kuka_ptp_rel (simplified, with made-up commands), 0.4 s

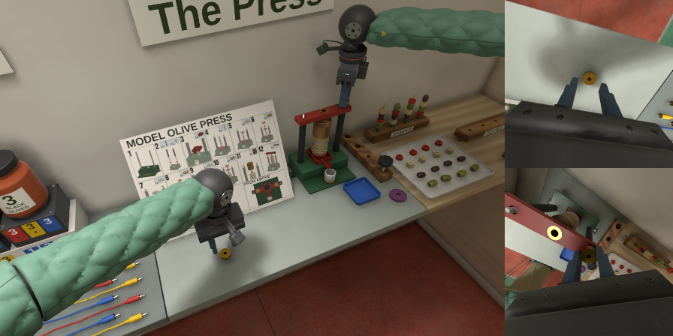R joints 123 35 -115 83 -64 89 -3, 873 -217 241, 0 0 -100, 70 -71 0, 27. L joints 124 50 -125 118 105 -73 59, 678 239 53, 0 0 -100, 0 100 0, 40. Torso joints 562. Base. Camera 238 300 725, 69 -24 -69, -38 -92 -6

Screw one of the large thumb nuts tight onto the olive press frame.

R: PTP_REL {A1 3.82, A2 -1.81, A3 -6.76, A4 -0.11, A5 4.44, A6 -3.54, A7 46.93}
R: GRIP(18.4)
L: PTP_REL {A1 -0.10, A2 -0.03, A3 -0.04, A4 -0.03, A5 -0.07, A6 0.08, A7 0.00}
SET_torso({t1 1.1})
